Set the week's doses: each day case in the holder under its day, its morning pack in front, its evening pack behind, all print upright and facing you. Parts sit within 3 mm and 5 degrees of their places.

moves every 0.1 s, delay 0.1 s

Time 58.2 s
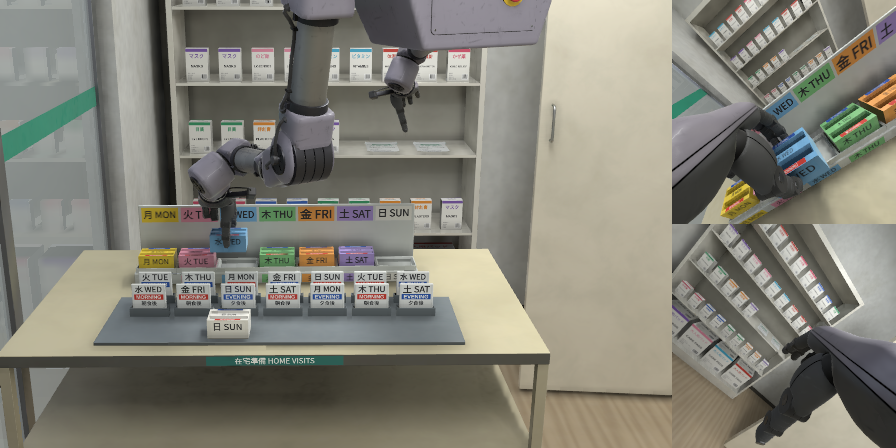C517 R547597818521589541494459591096t515488623i526605624m505606625r484606622l460602603e567521711 L441644693500598520503520402050t515488625i523422625m505422625r488458556l472461551e485576599

L503519518
L500512507
hold
hold
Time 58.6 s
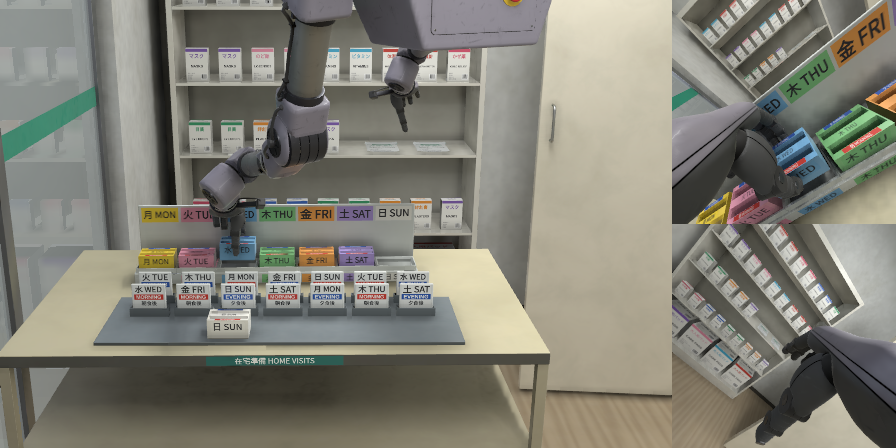C517 R547597818521589541494459591096t515488623i526605624m505606625r484606622l460602603e567521711 L443651703500598519503519402050t515488625i523422625m505422625r488458556l472461551e482572611

hold
hold
L499506499
L498511499500499499500
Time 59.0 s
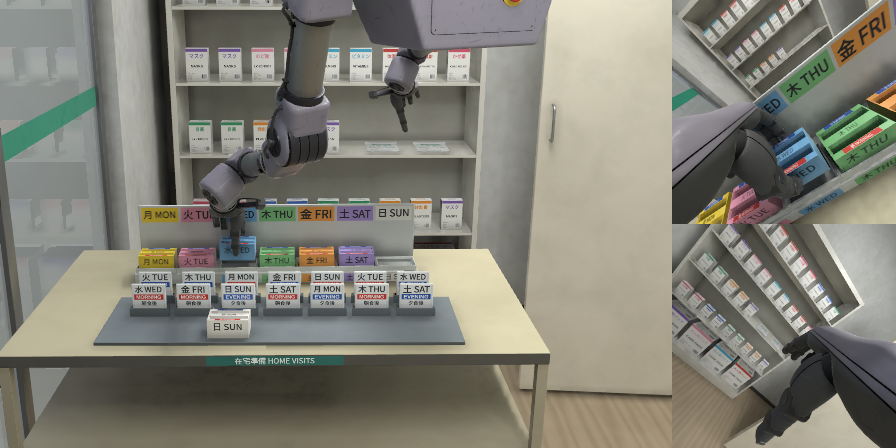C517 R547597818521589541494459591096t515488623i526605624m505606625r484606622l460602603e567521711 L443652703500598520503520402050t515488625i523422625m505422625r488458556l472461551e482572611

L498511499
L499510500
L500509500
L500507500
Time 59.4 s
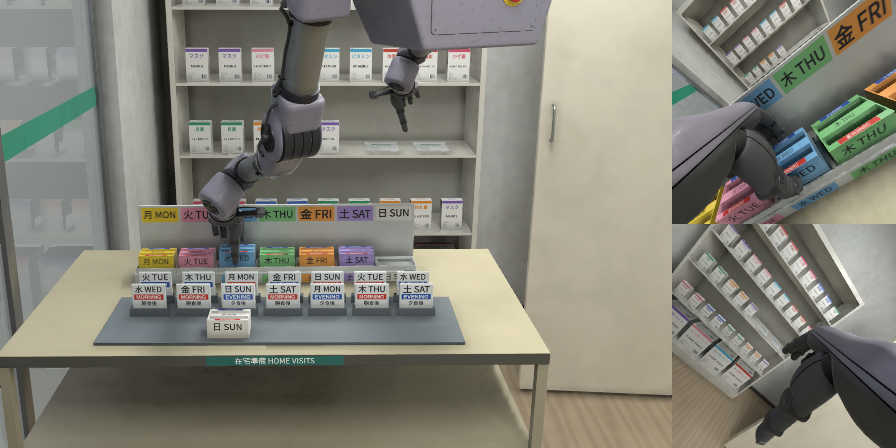C517 R547597818521589541494459591096t515488623i526605624m505606625r484606622l460602603e567521711 L443657702501598520504520402050t515488625i523422625m505422625r488458556l472461551e480570613

L500504499
L500502500
hold
hold
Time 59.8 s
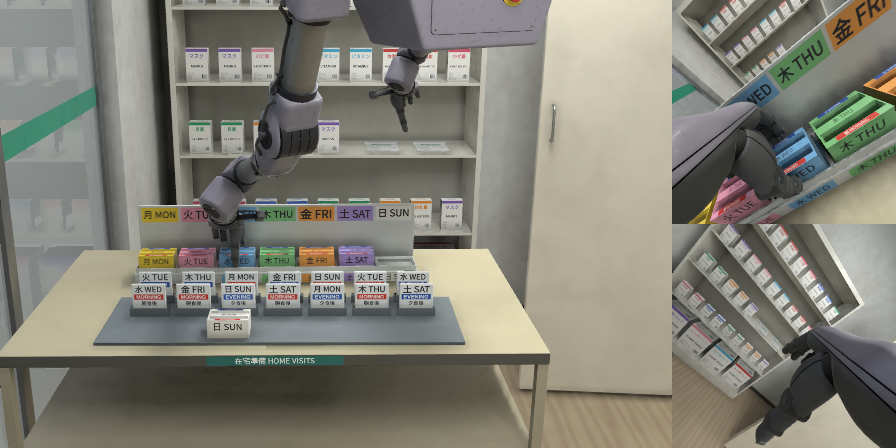C517 R547597818521589541494459591096t515488623i526605624m505606625r484606622l460602603e567521711 L443658703501598520504520402050t515488625i523422625m505422625r488458556l472461551e478569615

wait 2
L500500499t501493500i500503500m500503500l500499500
Lt501500500i500501500m500501500l500501500
L500498499t500501500i500499500m500499500l500501500
L500496499
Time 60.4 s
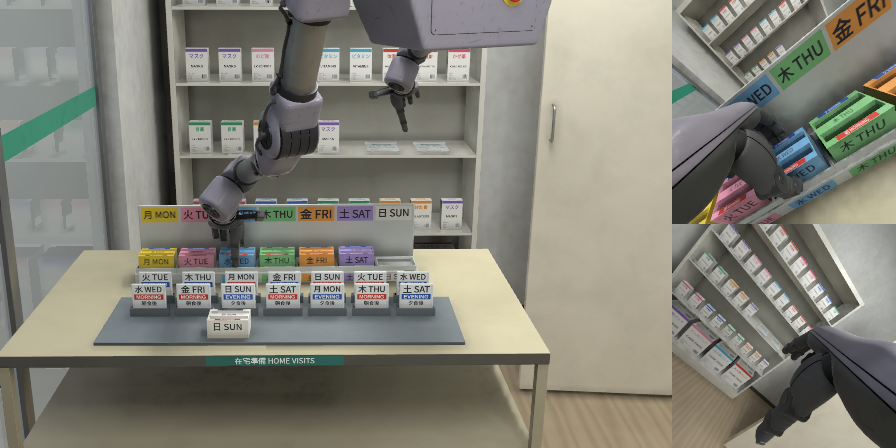C517 R547597818521589541494459591096t515488623i526605624m505606625r484606622l460602603e567521711 L443658702501598520504520402051t515488625i523421625m505421626r488458556l472461551e478569615

L500490499t500501500i500499500m500499500l500499500
L500481500i500499500m500499500
L501472498t500503500i500496500m500497500
L500469496t500502500m500496500r500501504l500501503
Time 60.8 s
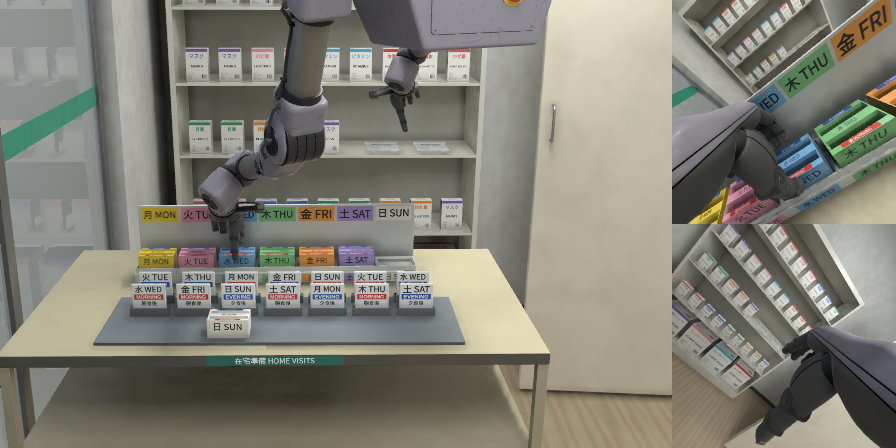C517 R547597818521589541494459591096t515488623i526605624m505606625r484606622l460602603e567521711 L443652702501598520504520402054t515490625i523420625m505420625r488458556l472461551e481571611

L500479496t500501500i500497500r500501505l501502505
Lr500501505l501502505
Lt500499500i500499500r500501505l500501505
L500500501r500501504
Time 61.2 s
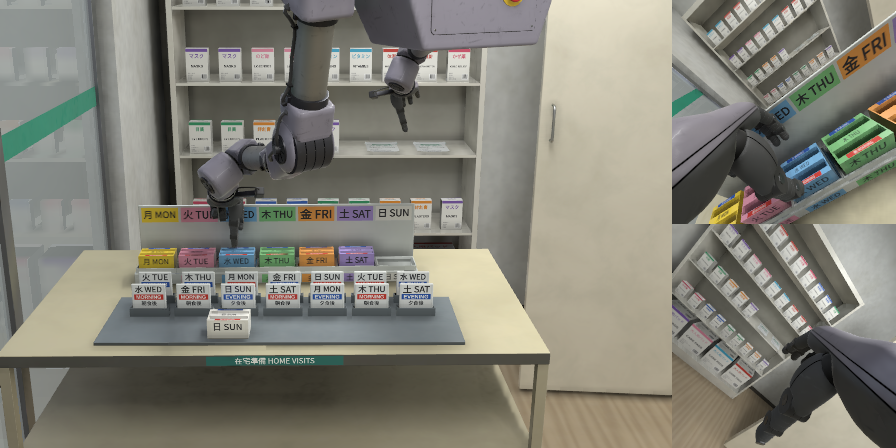C517 R547597818521589541494459591096t515488623i526605624m505606625r484606622l460602603e567521712 L443645701501598520504520402059t515491625i524417625m505416625r489459562l473463556e485574606

Lr500500503
Lr500500502l500500501
hold
L500500501
hold
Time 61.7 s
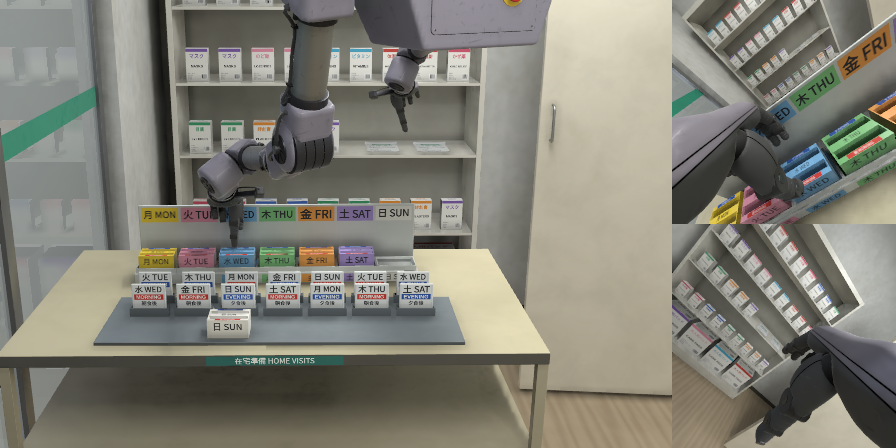C517 R547597818521589541494459591096t515488623i526605624m505606625r484606622l460602603e567521711 L443645701501598520504520402059t515491625i524416625m505416625r489460566l473463559e485574607

hold
hold
L501500488t500502500i500498500m500498500
L502500475t500503500i500497500m500497500
L503501460499501500500
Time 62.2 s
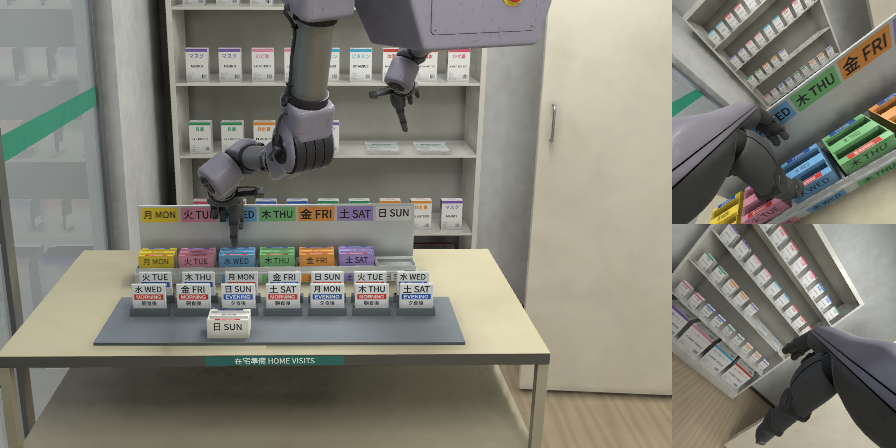C517 R547597819521589541494459591096t515488623i526605624m505606625r484606622l460602603e567521711 L443645700501598520504520402059t515491625i524416625m505416625r489460566l473463559e486574605

L503501452
L503502447
L503503448500501500500
L503503448
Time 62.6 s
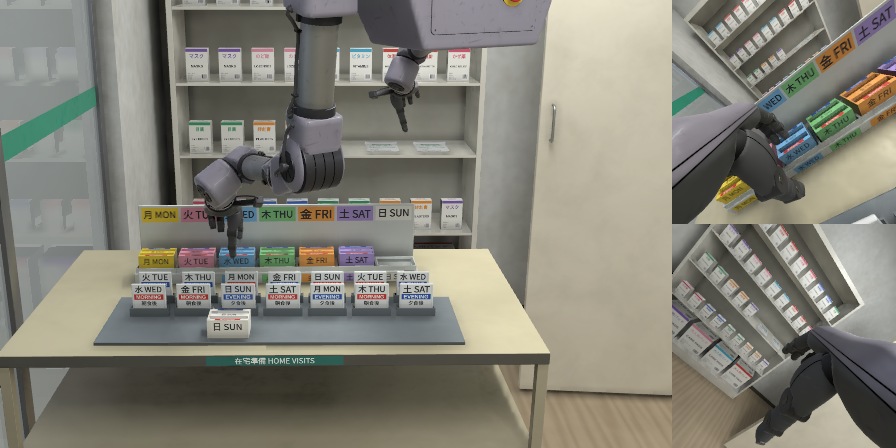C517 R547597818521589541494459591096t515488623i526605624m505606625r484606622l460602603e567521712 L444645680501598519503519402064t515493625i524413625m505414625r489460566l473463559e489578587

L504504447500501500500
L504506448
L503507449500501500500
L503507449
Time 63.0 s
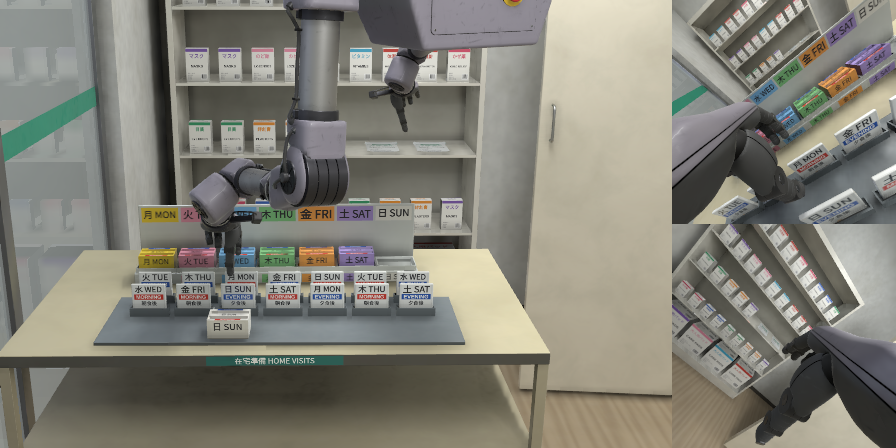C517 R547597818521589541494459591096t515488623i526605624m505606625r484606622l460602603e567521712 L445646660500598519502519402064t515493625i524413625m505414625r489460566l473463559e491578564

L503508448
L503510450499501500500
L503510453
L502508464
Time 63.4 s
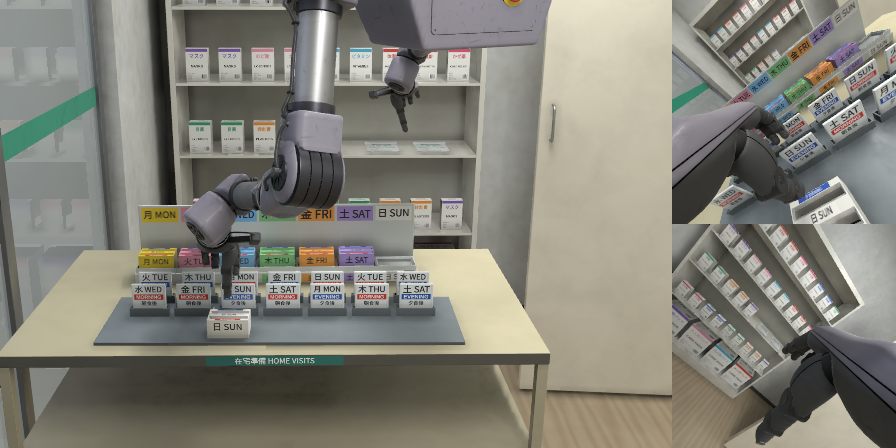C517 R547597818521589541494459591096t515488623i526605624m505606625r484606622l460602603e567521712 L447650635500598519501519402064t515493625i524413625m505414625r489460566l473463559e488572544

L501506475
L501503487
hold
hold
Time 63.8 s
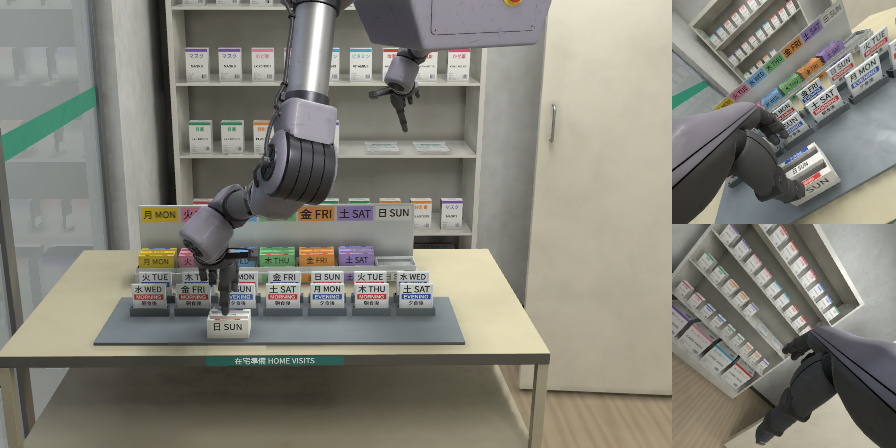C517 R547597818521589541494459591096t515488623i526605624m505606625r484606622l460602603e567521712 L447653623500598518500518402064t515493625i524413625m505414625r489460566l473463559e486567535

hold
L499512500501500501500t500499500i500502500m500502500
L499523500t500496500i500505500m500505500
L499526500m500505500
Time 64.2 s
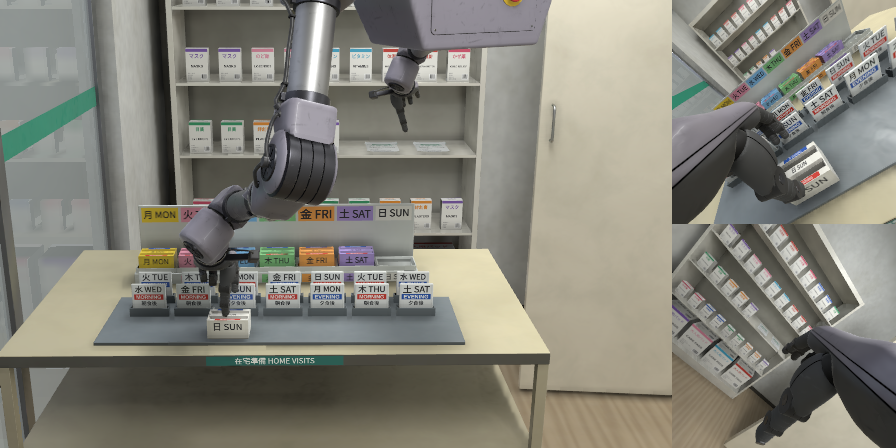C517 R547597818521589541494459591096t515488623i526605624m505606625r484606622l460602603e567521711 L447655623500598519500519402064t515493625i524414625m505414625r489460566l473463559e486568536

L499522500t500496500i500505500m500505500
L500513500t500496500i500505500m500505500
L500505500i500505500m500505500
Lt500501500i500505500m500505500
